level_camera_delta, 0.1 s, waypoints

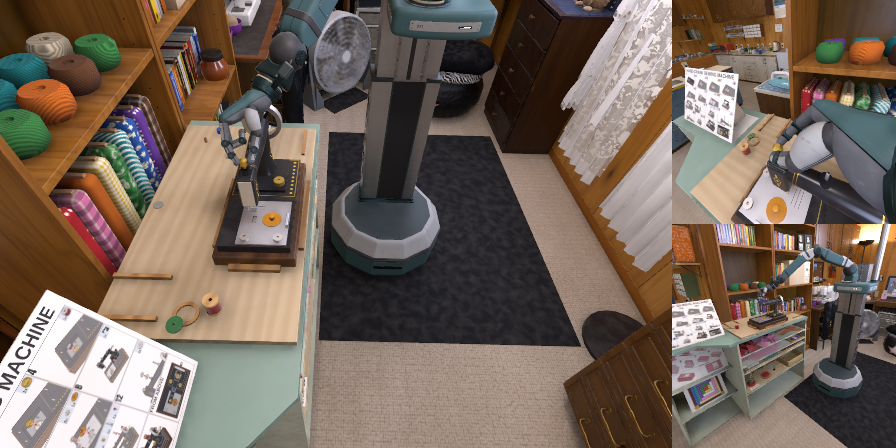R -178 480 595, 12 71 -69, -99 3 -14, 4, tips 15 34 124, 16 60 125, 6 45 65. Base. Camera 1606, 2 75 66, 100 -2 0

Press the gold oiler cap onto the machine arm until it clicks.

R500503500499502500496t501506499i501494498m501501499 B499500500
